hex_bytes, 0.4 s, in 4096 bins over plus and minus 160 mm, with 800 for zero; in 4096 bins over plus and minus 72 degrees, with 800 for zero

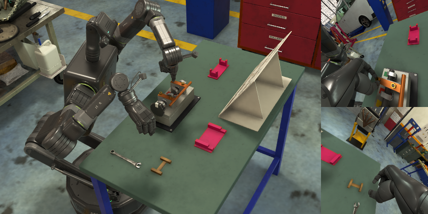R -128 1068 1064, 0 100 0, 73 0 -68, 10, tips 15 29 125, 15 65 126, 6 44 74, -10 40 66, -21 39 59. L -25 1121 1455, 0 100 1, 20 1 -98, 2, tips 15 -35 123, 16 -57 124, 7 -46 62, -10 -43 56, -22 -41 51. Camera 2119, -5 67 74, 100 7 0

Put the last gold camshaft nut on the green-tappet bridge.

800800800800800800E498008008008008008008008008008008008008008008008037FE815800800800FFF800800800800800800800800800800800800800800800
